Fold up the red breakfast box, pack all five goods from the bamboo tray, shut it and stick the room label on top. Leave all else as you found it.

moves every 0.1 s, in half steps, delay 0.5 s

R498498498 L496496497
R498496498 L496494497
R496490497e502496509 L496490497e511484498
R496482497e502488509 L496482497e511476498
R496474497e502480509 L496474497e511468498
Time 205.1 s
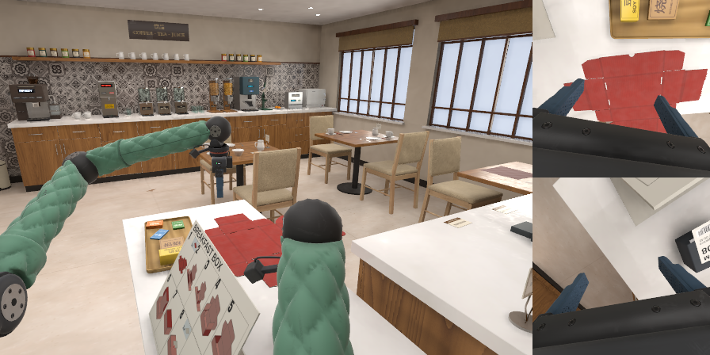C517 R516608356500600500489500599110e492606244 L461598524500600500489500599110e338576524

R498468498e502476509 L496468497e511462498
R498460498e502468511 L498460498e511454498
R498454498e502462511 L498454498e511448498
R496450497e502458511 L496448497e511442496
R498442498e502454511 L496442497e509438494
R498448498e502458511 L496446497e511442496
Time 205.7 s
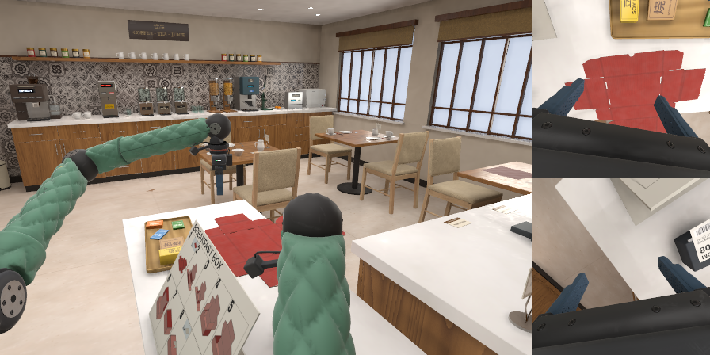C517 R516605356500600500489500599110e492603244 L461595524500600500489500599110e338574524

R498452498e502460511 L496450497e511446496
R496458497e502464509 L496456497e511450498
R496458497e502464509 L496456497e511450498
R498456498e502462511 L496456497e511448498
R498452498e502460511 L496452497e511446496
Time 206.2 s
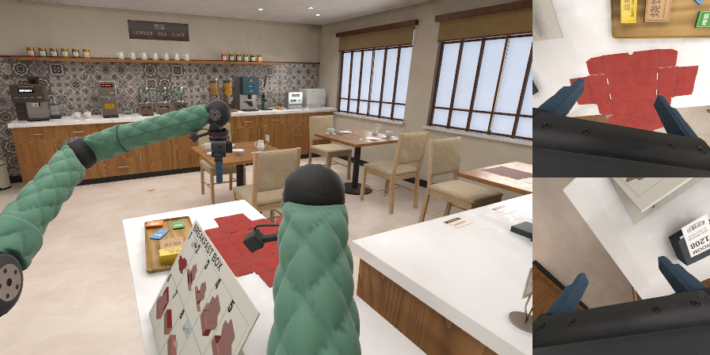C517 R516593356500600500489500599110e492591244 L461583524500600500489500599110e338562524

R496458497e502464511 L496458497e511452498
R496458497e502464511 L496456497e511450498
R498456498e502462511 L496456497e511448498
R498456498e502462511 L496454497e511446498
R496456497e502462511 L496454497e513446499
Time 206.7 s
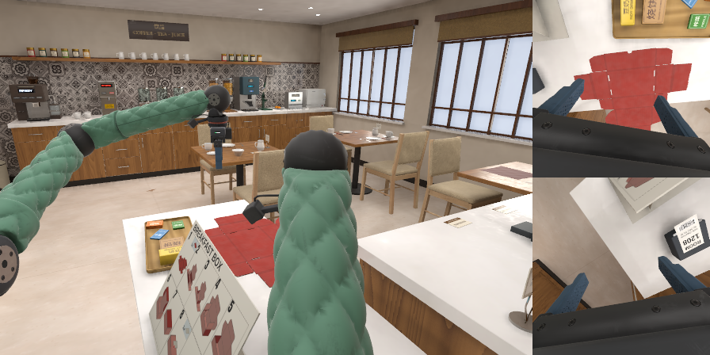C517 R516582356500600500489500599110e492580244 L461572524500600500489500599110e338551524

R496450497e502456511 L496450497e513442497
R496452497e502458511 L496452497e511446496
R498458498e504466511 L496458497e511450498
R498456498e504464511 L496456497e513448499
R498452498e502458511 L496452497e513444497
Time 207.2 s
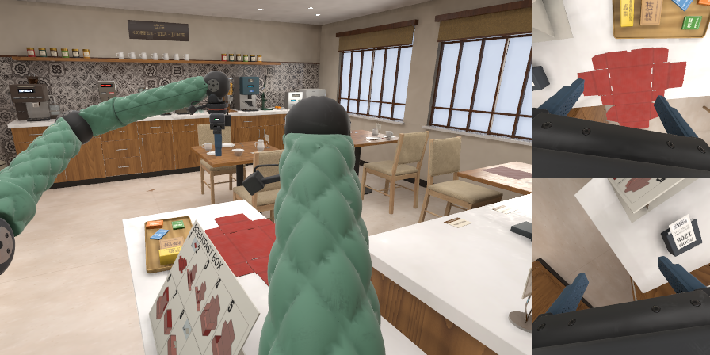C517 R516571356500600500489500599110e492570244 L461561524500600500489500599110e338540524

R496456497e502462511 L496454497e511448496
R497460495e504466511 L497458495e513450497
R498456498e504462511 L497454495e513446497
R498456498e504462511 L496454497e511446496
R496456497e504464511 L496456497e511448498
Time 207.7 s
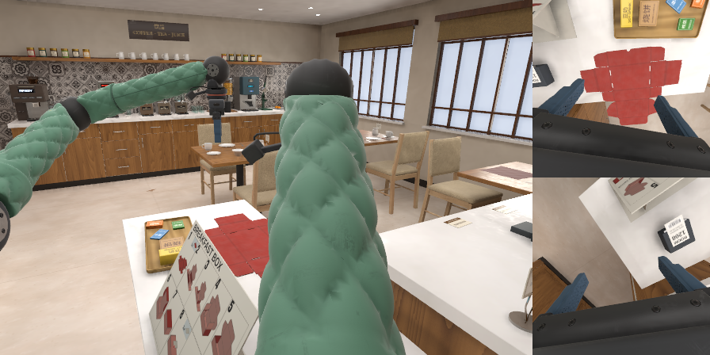C517 R516560356500600500489500599110e492558244 L461550524500600500489500599110e338529524

R496452497e504460511 L496452497e513444497
R496454497e504460511 L496454497e511444496
R496456497e504460511 L495454497e511446496
R497458495e504464511 L495456497e513448499
R498454498e503460513 L496454497e513446497
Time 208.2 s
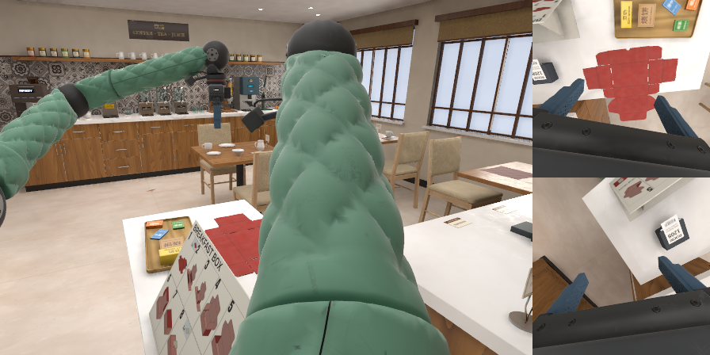C517 R516549356500600500489500599110e492547244 L461539524500600500489500599110e338518524

R498456498e503462513 L496456497e513446497
R496456497e503462513 L496456497e513446497
R496454497e504460511 L496452497e513444497
R496452497e503460513 L496452497e513444497
R497454495e503462513 L495454495e513446497
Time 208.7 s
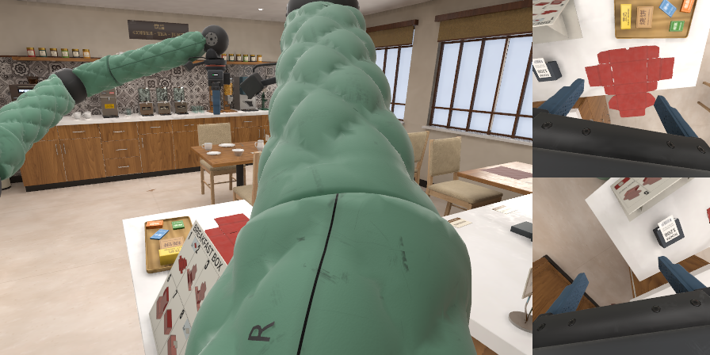C517 R516538356500600500489500599110e492536244 L461528524500600500489500599110e338507524

R497458495e504464511 L495458495e513448497
R498466498e504468511 L496464497e513452499
R498472498e504472511 L496472497e512458501
R498480498e504482511 L496480497e513466499
R496488497 L496488497
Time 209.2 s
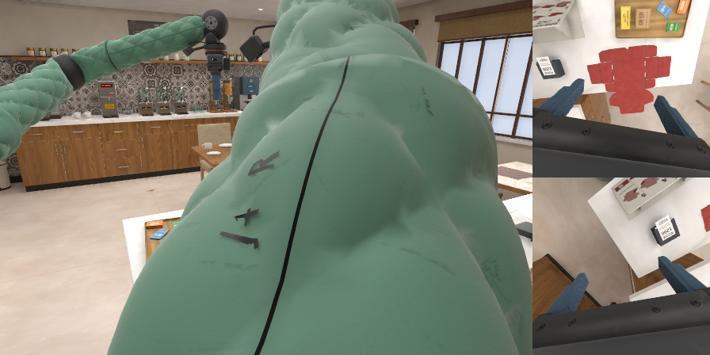C517 R516527356500600500489500599110e492525244 L461517524500600500489500599110e338496524

hold
hold
L495494497
hold
hold
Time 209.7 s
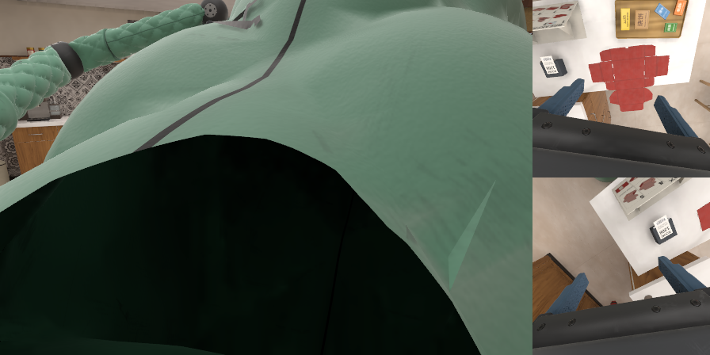C517 R516519356500600500489500599110e492517244 L461510524500600500489500599110e338488525

hold
B498502499
B496504498
B495506496
B493508495
B491510494
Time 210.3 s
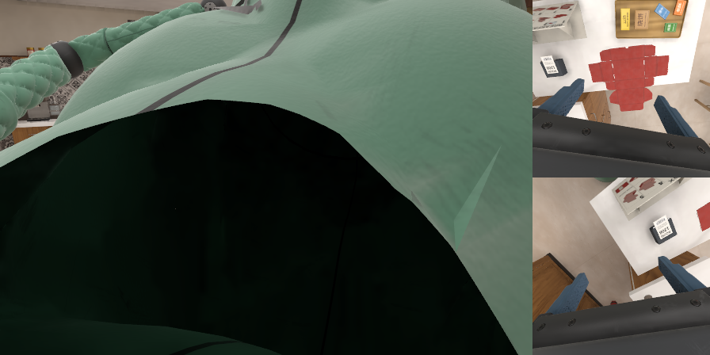C517 R516519356500600500489500599110e492517244 L461509524500600500489500599110e338488524

B489513492
B488515491
B486517490
B484519489
B482521487
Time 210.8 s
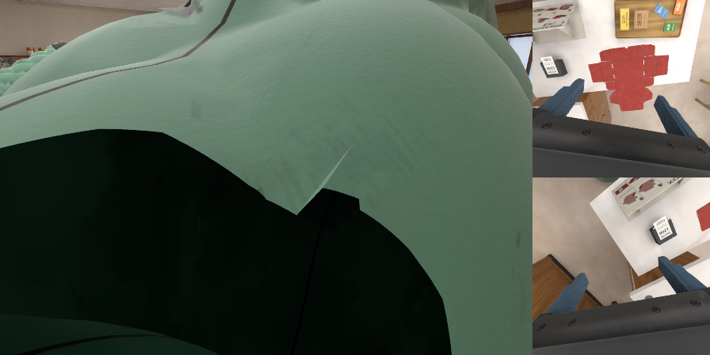C517 R514519357500600500490500600110e489516245 L460509525500600500490500600110e337488527

B481523486
B479525485
B477527484
B476529482
B475530482
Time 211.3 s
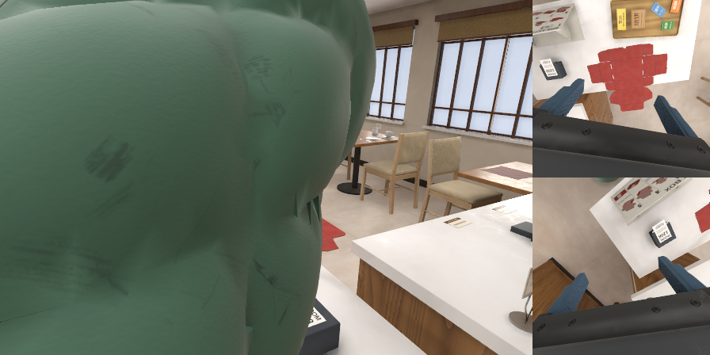C517 R507519358500600500493500600110e478517247 L459509528500600500494500600110e336488534

B473533481
B471534480
B470536478
B469537478
B468539477
